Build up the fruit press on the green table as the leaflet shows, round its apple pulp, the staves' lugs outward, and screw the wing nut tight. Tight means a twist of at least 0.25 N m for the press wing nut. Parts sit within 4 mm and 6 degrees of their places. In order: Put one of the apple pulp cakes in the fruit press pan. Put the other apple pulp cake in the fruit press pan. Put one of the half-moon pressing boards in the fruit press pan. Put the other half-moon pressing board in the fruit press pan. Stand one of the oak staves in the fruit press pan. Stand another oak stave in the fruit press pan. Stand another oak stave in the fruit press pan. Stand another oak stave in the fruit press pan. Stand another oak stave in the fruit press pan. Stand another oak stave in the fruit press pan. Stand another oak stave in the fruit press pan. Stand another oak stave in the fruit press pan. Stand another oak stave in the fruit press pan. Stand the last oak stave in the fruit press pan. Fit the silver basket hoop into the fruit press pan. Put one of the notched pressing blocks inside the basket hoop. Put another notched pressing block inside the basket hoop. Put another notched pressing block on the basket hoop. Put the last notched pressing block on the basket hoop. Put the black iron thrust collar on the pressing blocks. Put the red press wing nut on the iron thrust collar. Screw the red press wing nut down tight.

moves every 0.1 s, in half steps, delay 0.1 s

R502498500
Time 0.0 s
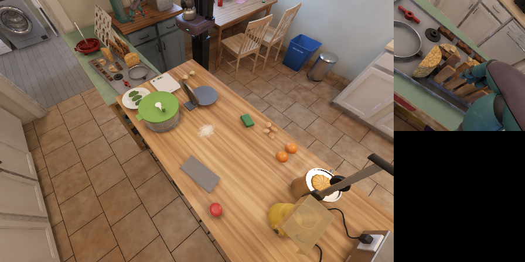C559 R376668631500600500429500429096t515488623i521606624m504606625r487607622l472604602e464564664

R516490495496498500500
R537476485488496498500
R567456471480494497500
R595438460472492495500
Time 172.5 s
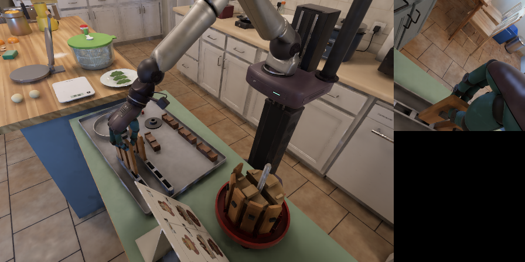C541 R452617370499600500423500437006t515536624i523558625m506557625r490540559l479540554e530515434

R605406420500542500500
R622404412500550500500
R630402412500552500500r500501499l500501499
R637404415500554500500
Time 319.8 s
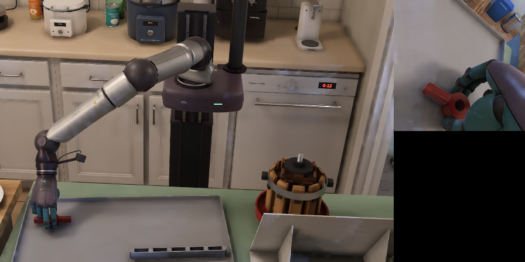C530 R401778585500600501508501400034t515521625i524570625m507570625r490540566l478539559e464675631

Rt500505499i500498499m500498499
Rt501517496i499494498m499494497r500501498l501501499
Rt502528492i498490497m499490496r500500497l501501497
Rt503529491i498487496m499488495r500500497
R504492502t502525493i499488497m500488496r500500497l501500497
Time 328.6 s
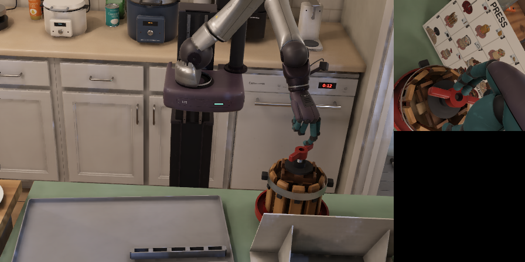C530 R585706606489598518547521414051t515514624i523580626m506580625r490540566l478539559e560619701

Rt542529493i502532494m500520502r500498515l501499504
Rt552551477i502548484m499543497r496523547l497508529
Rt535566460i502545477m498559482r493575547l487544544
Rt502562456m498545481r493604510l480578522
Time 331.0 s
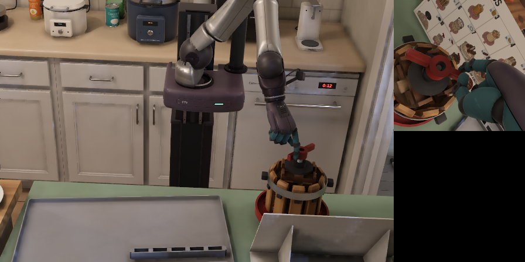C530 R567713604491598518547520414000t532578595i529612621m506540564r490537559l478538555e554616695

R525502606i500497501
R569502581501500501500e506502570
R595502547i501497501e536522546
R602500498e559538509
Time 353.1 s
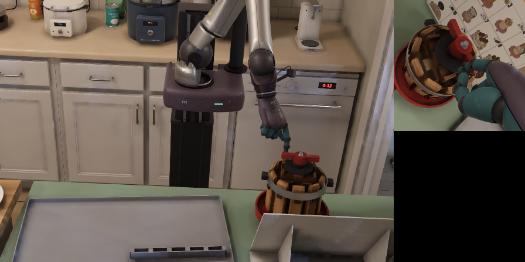C530 R565718618490598518547521414000t532578595i529610621m506540564r490537559l478538555e549612703

R486498478
R486498478
hold
Ri499500500
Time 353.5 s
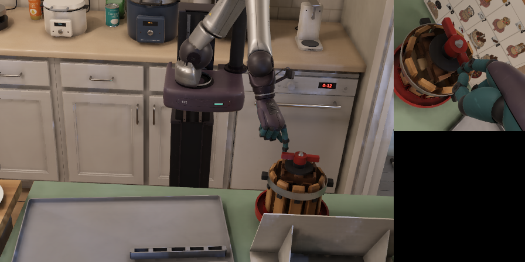C530 R563718615490598519547521414000t532578595i530608621m506540564r490537559l478538555e549612701

Ri498501500
Ri497501500
Ri497502500
R496500496i497503499
R495500488i497504499
R494500487i496504499
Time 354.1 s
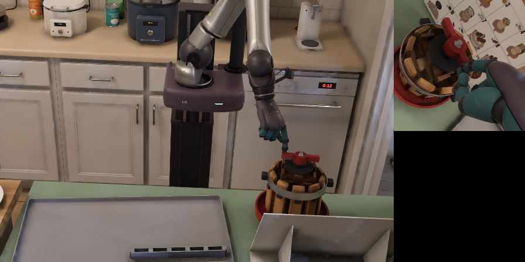C530 R563718615490598518548521415000t532578595i530607622m506540564r490537559l478538555e549612700

Ri496505498
R496498493i496505498
R497498497
Ri499503499
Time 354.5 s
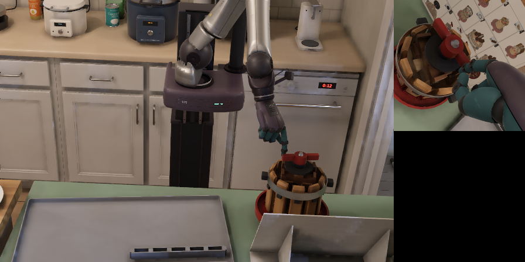C530 R562718613490598519547521415000t532578595i527611621m506540564r490537559l478538555e550613699

hold
hold
R497498497i501501500
R498498491
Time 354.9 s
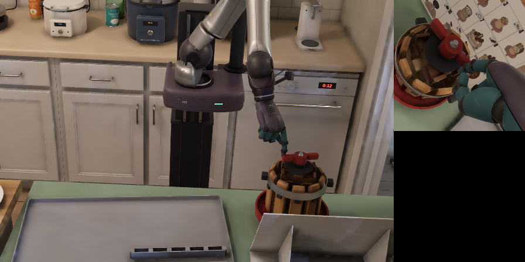C530 R562718613490598519547521414000t532578595i527611621m506540564r490537559l478538555e550613699

R498498491i502501499
Ri501501499
R497500497i501503498
hold
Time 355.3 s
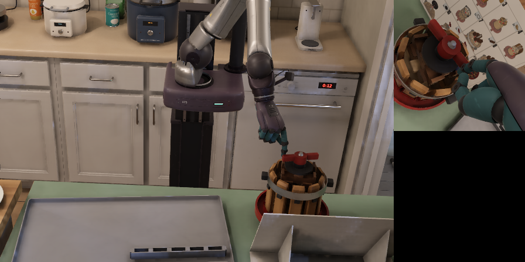C530 R562718612490598518547521414000t532578595i529608622m506540564r490537559l478538555e551613698

Ri500505498
hold
R507500483
R518500452
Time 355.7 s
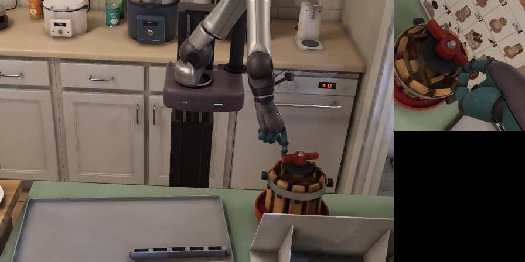C530 R562718611490598518547521414000t532578595i529609621m506540564r490537559l478538555e551613698

R539500433i500505498
R564500433
R585500460i501504499
R595498493e542532505
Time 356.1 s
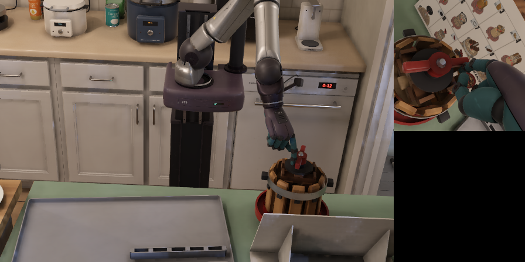C530 R569718601490598519547521414000t532578595i528612620m506540564r490537559l478538555e557618692

R590498532i501501500
R574498565i501499500
R546498588
R511498600i501499500
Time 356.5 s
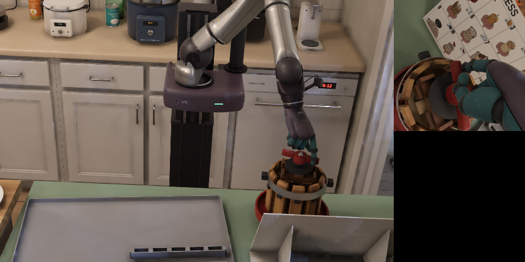C530 R584718606490598518547521414000t532578595i528613620m506540564r490537559l478538555e563622696

R473498596i501498501
R437498580
R412498551i501496501e436454522
R400500517e440460492
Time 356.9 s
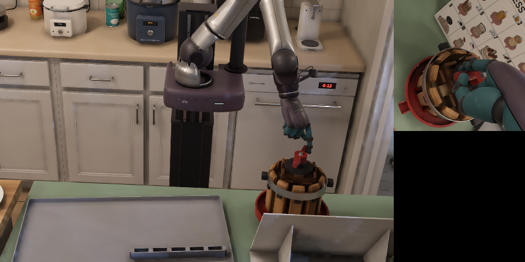C530 R580718620490598518547520414000t532578595i530613620m506540564r490537559l478538555e558617708

R412500495i500496501e455472479
R444500491i499498501
R472500495i498498501
hold
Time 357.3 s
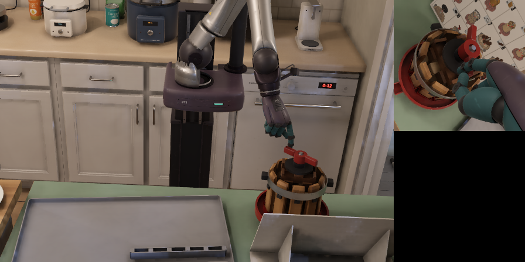C530 R567718621490598518547521414000t532578595i530609621m506540564r490537559l478538555e549612706

Ri498499501
hold
Ri498500500
hold
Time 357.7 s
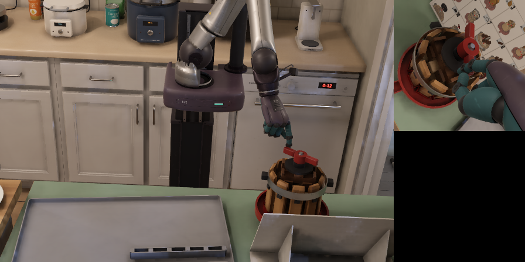C530 R567718621490598518547521414000t532578595i529608622m506540564r490537559l478538555e549611706

R511496509499502501500i499501500
R535494525495506507500
R565492534494512514500i500501500
R589492531492516518500i501500500
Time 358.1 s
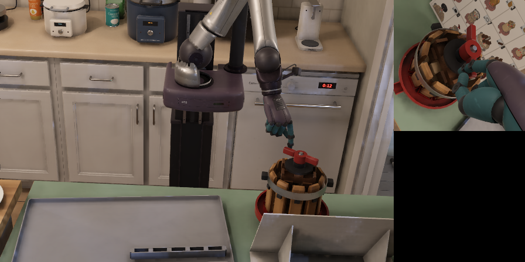C530 R570717622489598518545521413000t532578595i528610622m506540564r490537559l478538555e550612708

R600494513490518519500e613604582
R601498493490518519500e622630565
R588510478492516518500e611632535
R571522466495512515500e592616504
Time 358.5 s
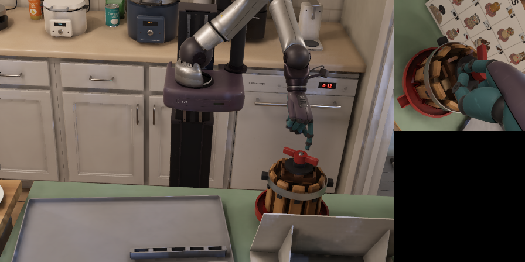C530 R586717624479597514534521408000t532578595i529609622m506540564r490537559l478538555e567627721

R547534466497508511500e565588485
R526540475
R509544486
R502544496
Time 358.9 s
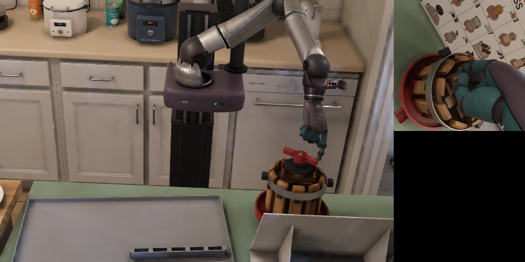C530 R593722618474596514528521406000t532578595i529609622m506540564r490537559l478538555e579643721

R499536501
R499522501
hold
hold
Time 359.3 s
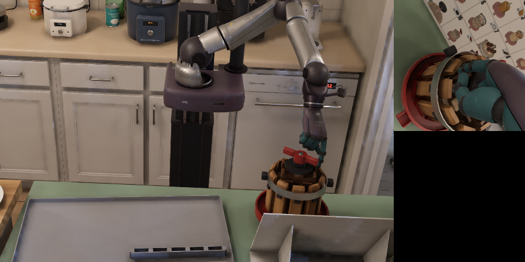C530 R594727618474596514528521406000t532578595i529609622m506540564r490537559l478538555e581646719

R496500501
hold
hold
R496500501
R492502499
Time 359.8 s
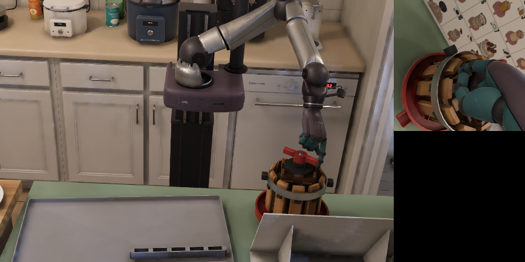C530 R593728618474596514528521406000t532578595i529609622m506540564r490537559l478538555e581646719

R490502501
R489500499
Ri500501499
hold
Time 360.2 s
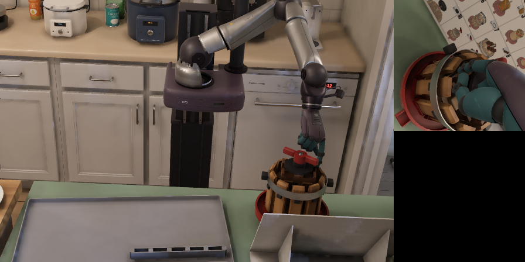C530 R592728618474596513529521406000t532578595i529610622m506540564r490537559l478538555e581646719

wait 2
R496498501i499499500
R494498502
hold
Ri498498501
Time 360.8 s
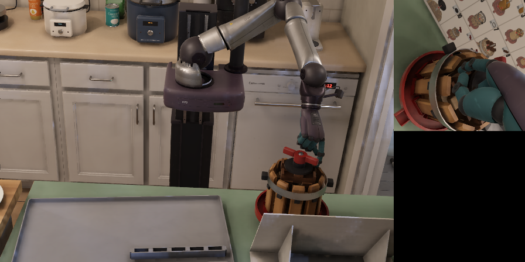C530 R592728618474596513529521406000t532578595i529610621m506540564r490537559l478538555e581645719

hold
hold
Ri499499501
hold
R501486501
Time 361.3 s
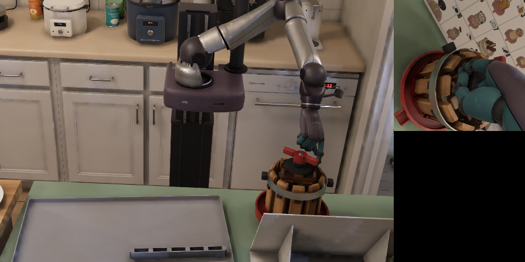C530 R592728618474596513529521406000t532578595i528610622m506540564r490537559l478538555e581645719

R507470499
R506446498500500497500
R500428494500498494500i501500500
R482438486505490488500i501501499e466440477
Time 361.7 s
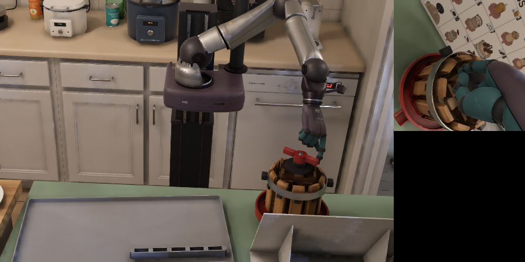C530 R593723618475596513529521406000t532578595i528609622m506540564r490537559l478538555e580645720

R467462475508482479500
R458486468511478474500
R461496465513476472500
R470498476508482479500
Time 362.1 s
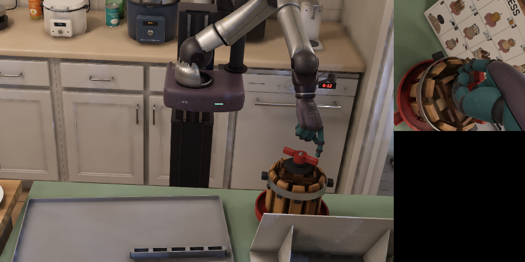C530 R589717614484597516540521411000t532578595i529610621m506540564r490537559l478538555e574633713

R482498486505490488500
R492498497
hold
hold
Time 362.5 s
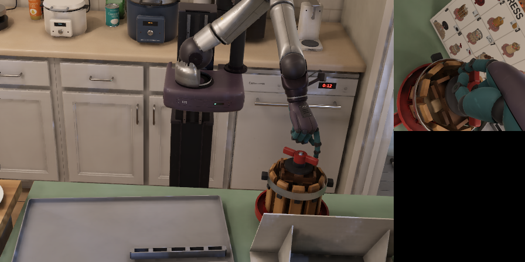C530 R586717611490598518547521414000t532578595i529610621m506540564r490537559l478538555e568627705

hold
R489498472
R476498443499498499500
R455500431
R434500438
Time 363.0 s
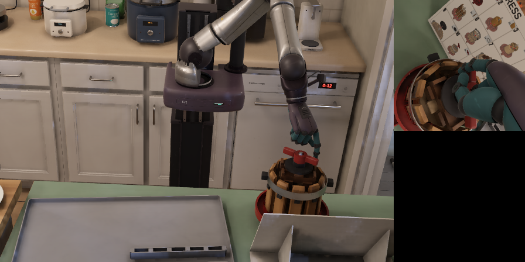C530 R585717608490598518547521414000t532578595i529610621m506540564r490537559l478538555e569627702

R414500464
R410498489e468472473
R430498503e472476487
Ri499499501
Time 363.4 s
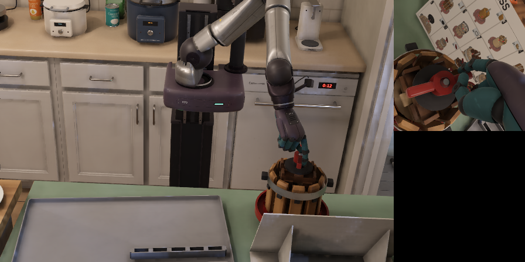C530 R572717600490598518548520415000t532578595i530611620m506540564r490537559l478538555e564624693

Ri498498501
Ri497497502
Ri496495502
Ri496494503
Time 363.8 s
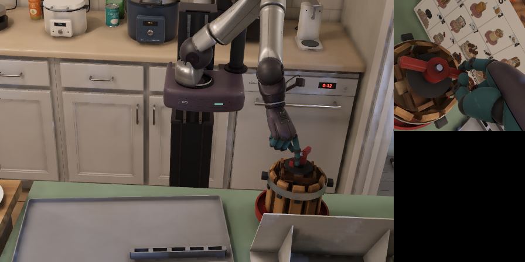C530 R569717601490598518548520415000t532578595i531614620m506540564r490537559l478538555e563623693

R488500508
R478500514501502501500i496493503
R473502518i496494503
R476502516
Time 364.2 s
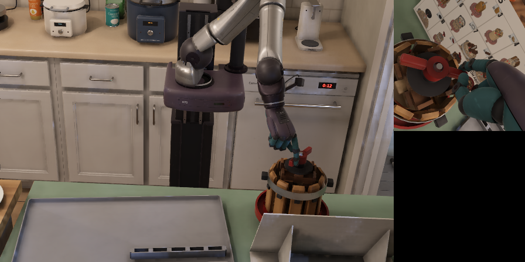C530 R568717601491598518548520415000t532578595i530614620m506540564r490537559l478538555e562623693

Ri496491504
Ri496489504
Ri496488505
Ri495487505
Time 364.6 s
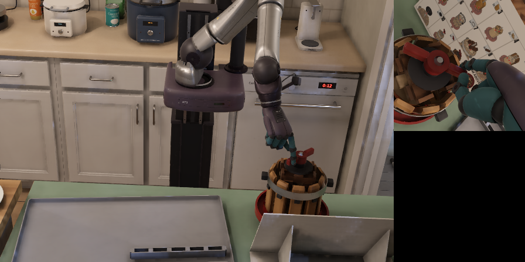C530 R566717602490598518548520415000t532578595i530616619m506540564r490537559l478538555e561622694

Ri495487505
R487500512i495485505
R482500519i495484505
R480500520i495483505
